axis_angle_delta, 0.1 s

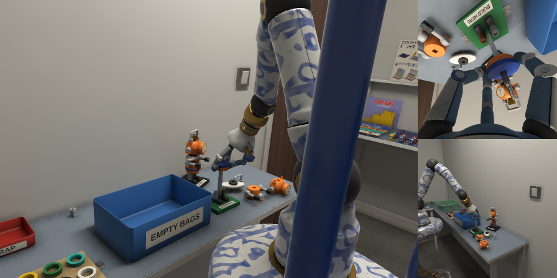R 527 -90 944, 45 13 -89, 59 71 40, 32, tips 0 -7 146, 51 29 146, -5 3 147. Base. Camera -282 422 1305, 85 -45 -28, -46 -89 6

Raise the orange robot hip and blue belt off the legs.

position: 0.0 0.0 2.6; rotation: 0.62 0.78 0.08 0.1; gripper: 1.7; thumb: 0.0 0.9 -0.5; index: -1.4 -0.8 0.0; middle: 1.4 -0.8 -0.9
base: 0.0 0.0 0.0
